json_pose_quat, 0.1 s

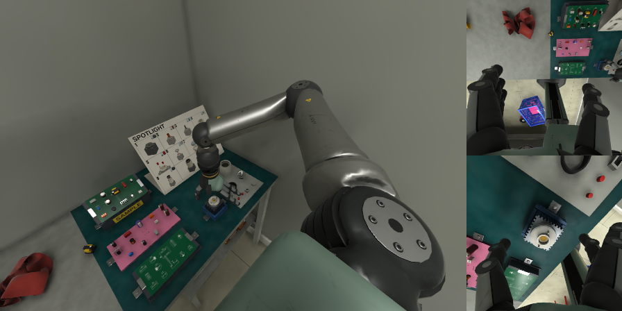R 473 -296 84, -1 -1 -100, -76 -65 1, 117, tips 0 -68 145, 23 101 130, 0 67 147, -23 99 132. L 564 176 503, 0 0 -100, 0 -100 0, 126, tips 0 76 145, 23 -74 147, 0 -74 147, -23 -74 147. Base. Head -44 41. Camera 116 -60 681, 54 -53 -65, -69 -72 0
{"right": {"position": [0.473, -0.296, 0.084], "rotation": [0.006, 0.910, -0.415, -0.003], "gripper": 0.117, "thumb": [0.000, -0.068, 0.145], "index": [0.023, 0.101, 0.130], "middle": [0.000, 0.067, 0.147], "ring": [-0.023, 0.099, 0.132]}, "left": {"position": [0.564, 0.176, 0.503], "rotation": [0.001, -1.000, 0.000, 0.001], "gripper": 0.126, "thumb": [0.000, 0.076, 0.145], "index": [0.023, -0.074, 0.147], "middle": [0.000, -0.074, 0.147], "ring": [-0.023, -0.074, 0.147]}, "base": [0.000, 0.000, 0.000], "head": [-0.768, 0.711]}

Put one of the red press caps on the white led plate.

{"right": {"position": [0.472, -0.297, 0.094], "rotation": [0.006, 0.906, -0.423, -0.004], "gripper": 0.100, "thumb": [0.000, -0.059, 0.145], "index": [0.023, 0.103, 0.129], "middle": [0.000, 0.056, 0.147], "ring": [-0.023, 0.102, 0.129]}, "left": {"rotation": [0.000, -1.000, 0.000, 0.001]}}
